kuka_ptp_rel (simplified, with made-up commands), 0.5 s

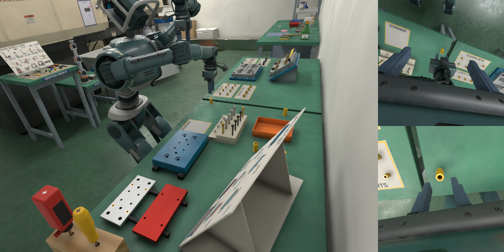R joints 102 -11 -105 76 -74 77 -96, 394 137 90, -1 -1 -100, -1 -100 1, 38. L joints 137 36 -89 117 -43 98 -95, 270 104 346, 0 0 -100, 0 100 0, 110. Torso joints 353. Base. Camera 681 -989 565, -31 79 -52, 94 32 -9

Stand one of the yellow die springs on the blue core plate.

R: PTP_REL {A1 -1.69, A2 -1.07, A3 -1.19, A4 -1.24, A5 -1.03, A6 -1.14, A7 -0.07}
L: PTP_REL {A1 -0.01, A2 0.11, A3 0.01, A4 0.05, A5 -0.01, A6 0.01, A7 -0.04}
